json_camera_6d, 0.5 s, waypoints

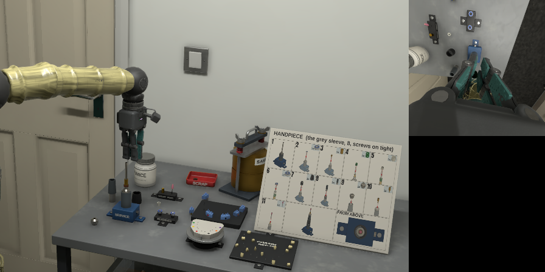R -223 54 1782, -5 94 34, -43 28 -86, 12. Base. Camera 896, 5 -94 -34
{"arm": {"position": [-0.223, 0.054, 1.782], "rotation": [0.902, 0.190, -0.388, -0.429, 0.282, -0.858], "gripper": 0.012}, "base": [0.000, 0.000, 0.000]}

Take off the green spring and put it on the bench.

{"arm": {"position": [-0.178, 0.128, 1.740], "rotation": [0.901, 0.190, -0.389, -0.430, 0.281, -0.858], "gripper": 0.008}, "base": [0.000, 0.000, 0.000]}
